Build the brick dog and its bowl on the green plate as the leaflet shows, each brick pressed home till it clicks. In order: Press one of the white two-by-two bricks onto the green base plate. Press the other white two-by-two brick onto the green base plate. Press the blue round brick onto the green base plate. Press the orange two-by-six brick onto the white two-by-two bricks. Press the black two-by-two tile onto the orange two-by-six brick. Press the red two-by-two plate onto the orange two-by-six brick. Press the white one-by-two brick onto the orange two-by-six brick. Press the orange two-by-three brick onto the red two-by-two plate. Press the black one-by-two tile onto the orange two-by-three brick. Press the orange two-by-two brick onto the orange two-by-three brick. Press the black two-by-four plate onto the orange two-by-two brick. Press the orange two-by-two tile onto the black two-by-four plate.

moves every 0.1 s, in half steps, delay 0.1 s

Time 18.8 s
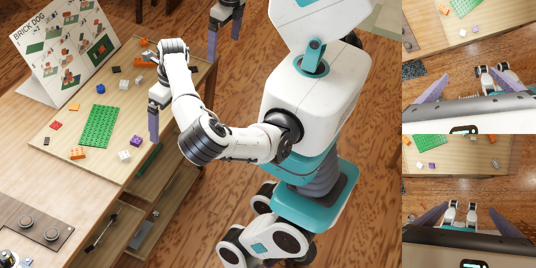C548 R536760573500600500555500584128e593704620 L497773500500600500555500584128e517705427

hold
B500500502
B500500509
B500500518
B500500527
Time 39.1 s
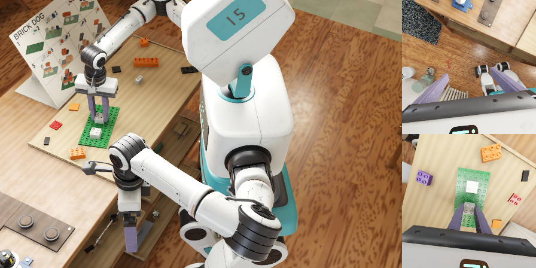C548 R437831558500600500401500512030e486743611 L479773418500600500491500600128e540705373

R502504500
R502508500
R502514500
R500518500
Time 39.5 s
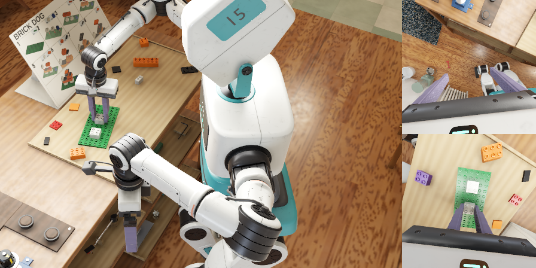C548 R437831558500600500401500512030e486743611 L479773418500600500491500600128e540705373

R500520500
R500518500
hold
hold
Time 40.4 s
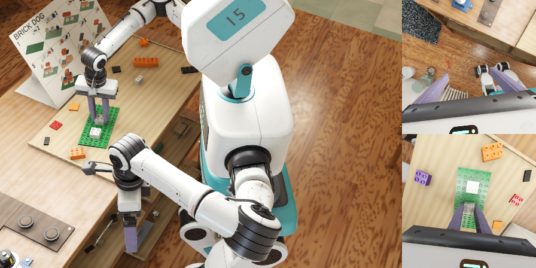C548 R437832558500600500401500512030e486744611 L479773418500600500491500600128e540705373

hold
hold
R500496500
R500480500
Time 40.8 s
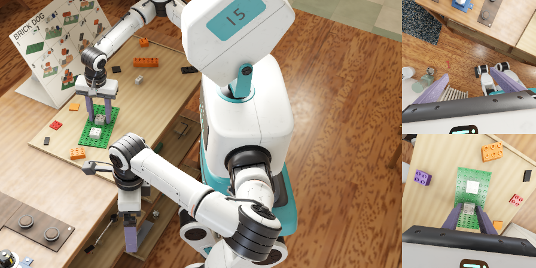C548 R437832558500600500401500512046e486744611 L479773418500600500491500600128e540705373

R499462504500502500500
R496454528500512500500
R493458556500524500500
R489478582500534500500
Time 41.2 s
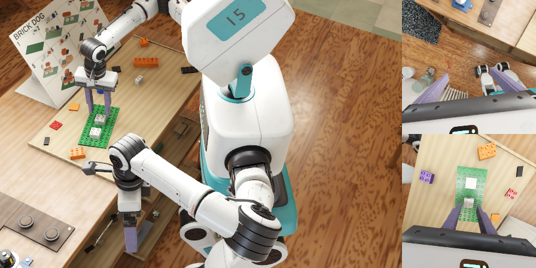C548 R436824562500600500402500518046e488742613 L479773418500600500491500600128e540705373

R488502598500542500500e541502531
R485512603500546500500
R485512601500548500500
R488512589500548498500
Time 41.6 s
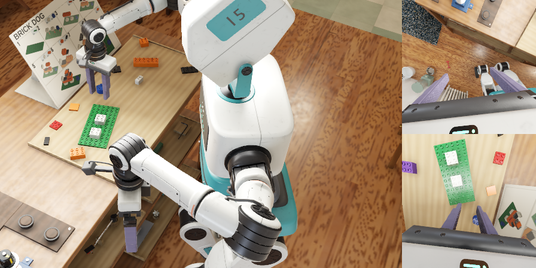C548 R433824583500600500412500548046e497742620 L479773418500600500491500600128e540705373

R489510571500546500500
R494506548502538500500
R496502528502528500500
R498500512502516500500
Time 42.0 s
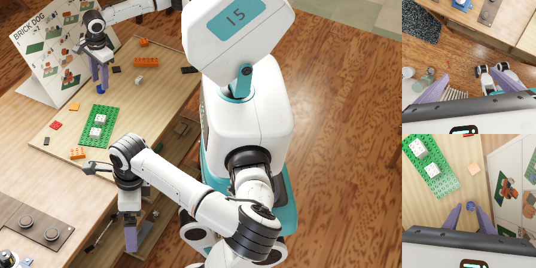C548 R432825596500600500432500573046e501745622 L479773418500600500491500600128e540705373

hold
hold
hold
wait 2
R500514502
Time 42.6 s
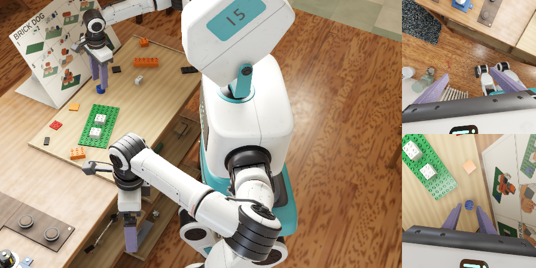C548 R432825597500600500435500576046e501745623 L479773418500600500491500600128e540705373

R500526502
R500534502
R500534502
R500524500500498500500
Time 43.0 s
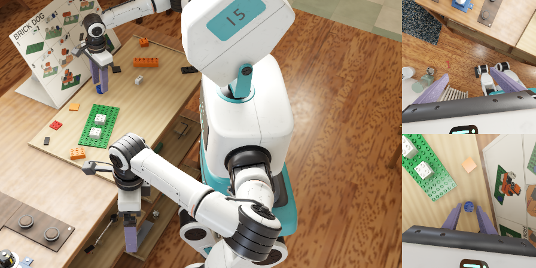C548 R431831598500600500435500576046e501746622 L479773418500600500491500600128e540705373

R500512500
hold
hold
R500500500500500500460
R500500500500500500460
R500500500500500500460
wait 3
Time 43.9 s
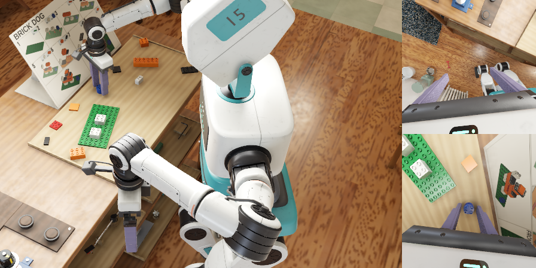C548 R431833598500600500434500575046e500747622 L479773418500600500491500600128e540705373

hold
R500500500500500500469
hold
hold
R500480498e504486501
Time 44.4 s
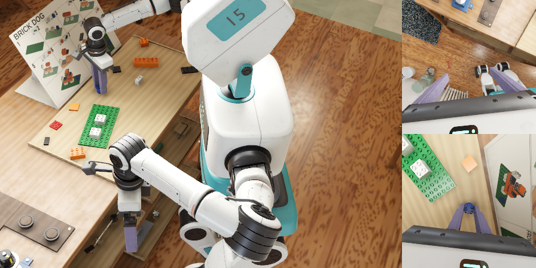C548 R431833598500600500434500575030e500747622 L479773418500600500491500600128e540705373

R504460491500498500500
R512456462500486500500
R522466431500470500500
R527480412500454500500
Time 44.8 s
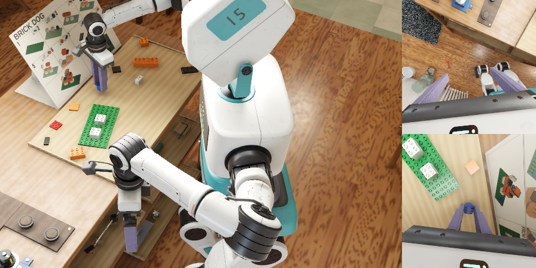C548 R433827594500600500431500572030e501745622 L479773418500600500491500600128e540705373

R527498408500444498500
R521520429498440498500
R513532456498440500500e482500488
R508528481498450500500
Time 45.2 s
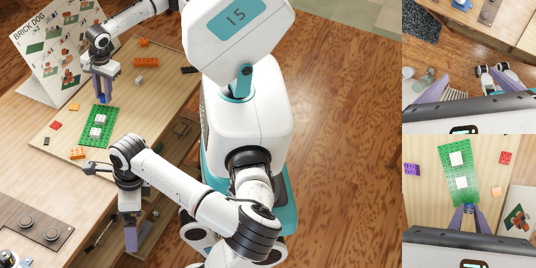C548 R438826576500600501408500540030e497744620 L479773418500600500491500600128e540705373

R501514494498462500500
R500506500500480500500
R500502500500494500500
R500500500
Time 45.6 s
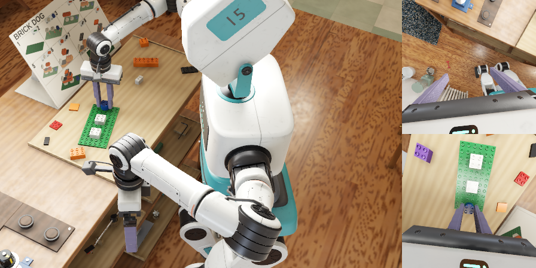C548 R439830574500600500401500512030e495744619 L479773418500600500491500600128e540705373

hold
hold
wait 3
R500504500
R500508500
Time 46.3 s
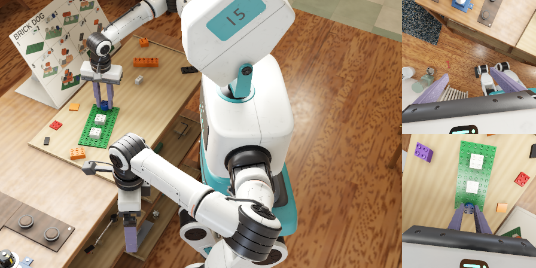C548 R439830574500600500401500512030e495744619 L479773418500600500491500600128e540705373

R500510500
R500512500
R500518500
R500520500
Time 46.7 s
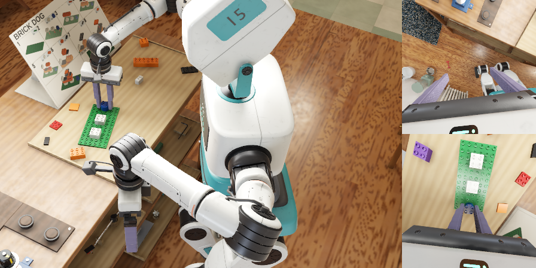C548 R439831574500600500401500512030e495745619 L479773418500600500491500600128e540705373

R500518500
hold
hold
R500510500
R500502500500500500516
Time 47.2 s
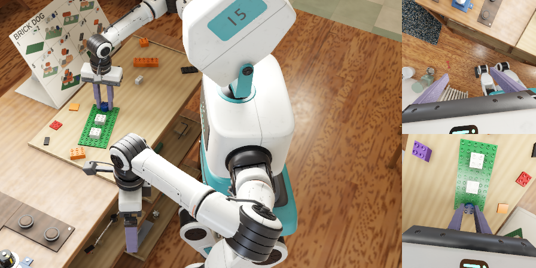C548 R439832574500600500401500512030e495745619 L479773418500600500491500600128e539705373

R500500500
hold
hold
R500496500
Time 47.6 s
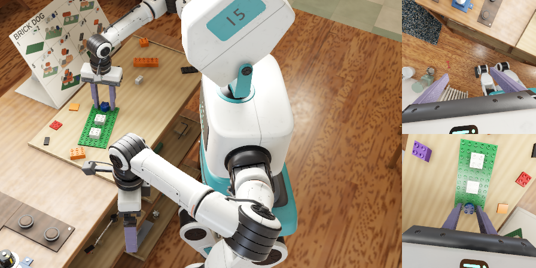C548 R439832574500600500401500512046e495745619 L479773418500600500491500600128e540705373

R500478502
R503458507500502500500
R514452531500514500500
R529458559500530500500
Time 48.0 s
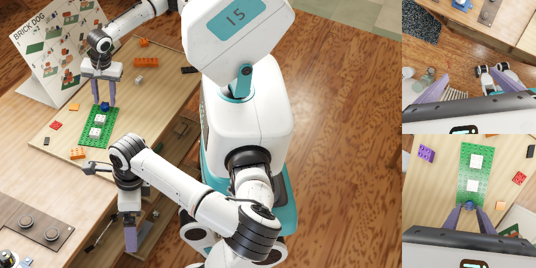C548 R439826575500600500401500514046e497744620 L479773418500600500491500600128e540705373

R541478586500544500500
R546498602500554500500
R549508608500558500500
R551510609500560498500
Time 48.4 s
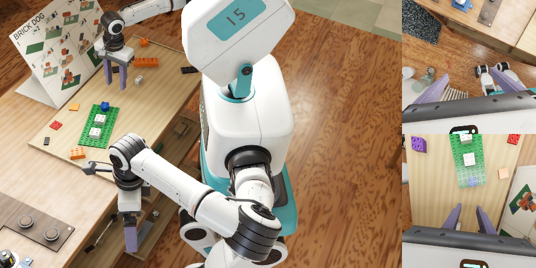C548 R450822597499600500415500552046e518749630 L479773418500600500491500600128e540705373

R551508609500560498500
R551508609500558498500
R549508608502558500500e573528505
R547510606502558500500e563530501
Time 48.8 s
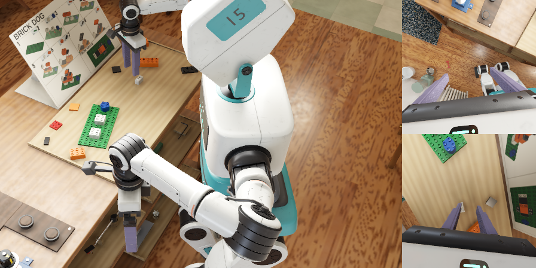C548 R460824618500600499441500581046e531753632 L479773418500600500491500600128e540705373

R543508591500558500500
R534506570500556498500
R522504550502548498500
R512502529502536498500
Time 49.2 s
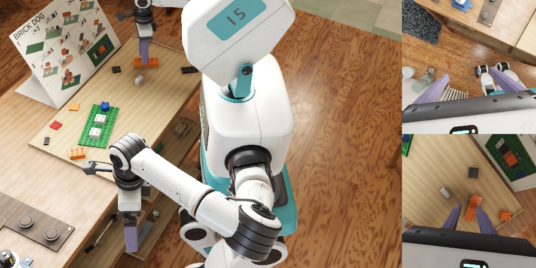C548 R468825636500600499480501598046e543758632 L479773418500600500491500600128e540705373

R505500513500520500500
R501500504
hold
hold
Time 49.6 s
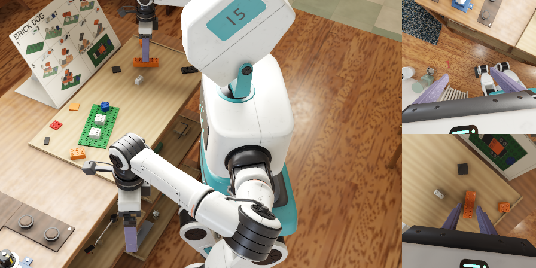C548 R469826639500600499493501600046e544758632 L479773418500600500491500600128e540705373

hold
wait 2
R500512500
R500526500
R502534500
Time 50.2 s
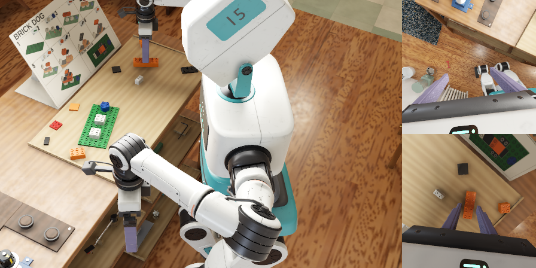C548 R469827639500600500493500600046e544758632 L479773418500600500491500600128e540705373

R500534500
R500522500
R500510500
R500504500
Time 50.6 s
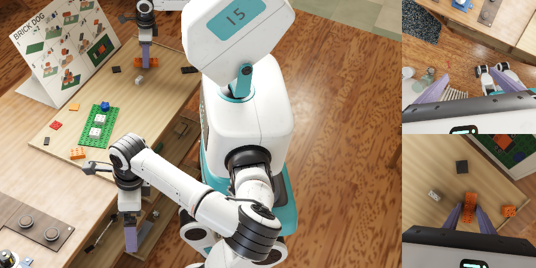C548 R469833639500600500493500600046e544758632 L479773418500600500491500600128e540705373

hold
hold
R500500500500500498460
R500500500500500500460
R500500500500500500460
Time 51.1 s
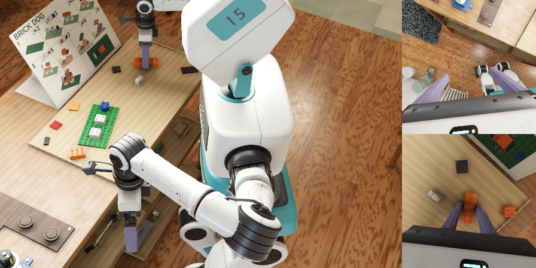C548 R469833639500600500493500600046e544758632 L479773418500600500491500600128e540705373

hold
hold
hold
hold
hold
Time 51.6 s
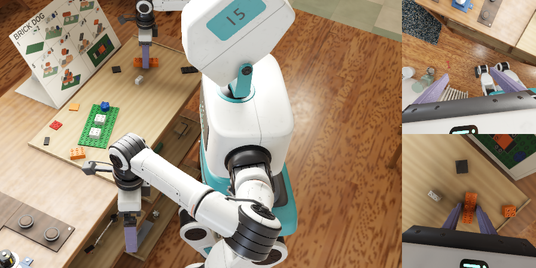C548 R469833639500600500493500600046e544758632 L479773418500600500491500600128e540705373

R500500500500500500460
R500500500500500500490
R500500500500500500490
R500500500500500500490
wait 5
R500478498
R496456489500498500500e504508499
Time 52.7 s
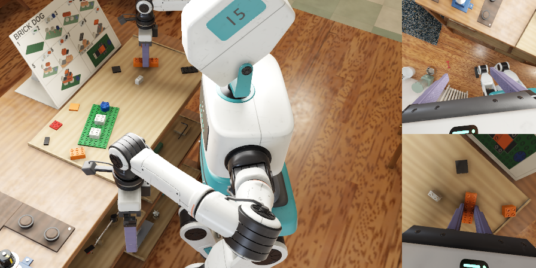C548 R469833639500600500493500600030e544758632 L479773418500600500491500600128e540705373

R484454458500490500500
R472464427500478500500
R463478402500466498500
R458488389500458500500
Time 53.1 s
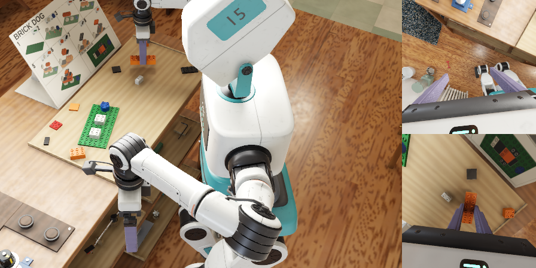C548 R466825630500600500485500599030e541757632 L479773418500600500491500600128e539705373

R457492383500456500500
R459494383498456500500
R457494383498456500500
R457494383498456500500
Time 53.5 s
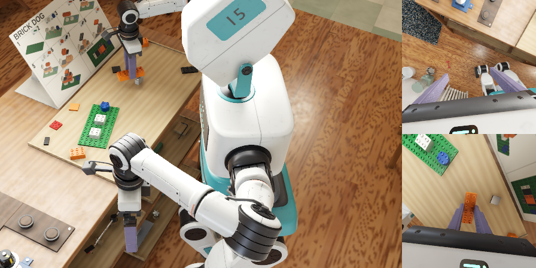C548 R457823606500600501454499589030e527751632 L479773418500600500491500600128e539705373

R456492385498456502500e410462469
R458494385498456502500e408462461
R456492385498456502500
R458494385498456500500
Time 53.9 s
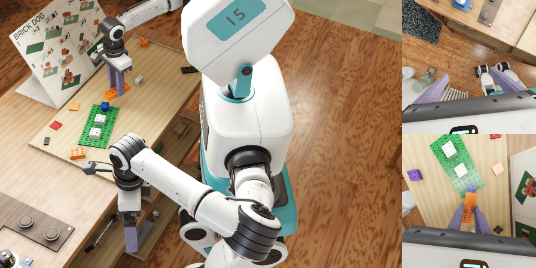C548 R447821580500600501427500569030e506744625 L479773418500600500491500600128e539705373

R458494389498456500500
R460498396500456502500
R471514423500456502500e443494447
R483528454498458502500e466502466
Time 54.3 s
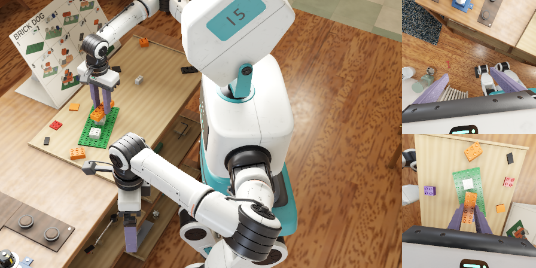C548 R438820556501600501409500541030e487740611 L479773418500600500491500600128e540705373

R492526480498464502500
R497516495500472502500
R500506500500484500500
hold
